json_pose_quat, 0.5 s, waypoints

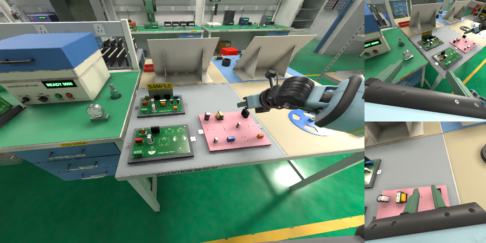R 647 -307 90, 70 13 -71, 18 -98 0, 31. L 391 410 286, 71 -48 -52, -62 -77 -13, 110. Base. Head -3 45. Camera 221 -5 425, 70 -4 -71, -6 -100 0
{"right": {"position": [0.647, -0.307, 0.090], "rotation": [0.036, -0.920, -0.084, -0.382], "gripper": 0.031}, "left": {"position": [0.391, 0.410, 0.286], "rotation": [0.109, 0.810, -0.320, 0.480], "gripper": 0.110}, "base": [0.000, 0.000, 0.000], "head": [-0.057, 0.790]}

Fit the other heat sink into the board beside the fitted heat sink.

{"right": {"position": [0.653, -0.339, 0.066], "rotation": [0.016, -0.922, -0.031, -0.385]}, "left": {"position": [0.392, 0.410, 0.286], "rotation": [0.109, 0.810, -0.320, 0.479]}, "head": [-0.054, 0.790]}
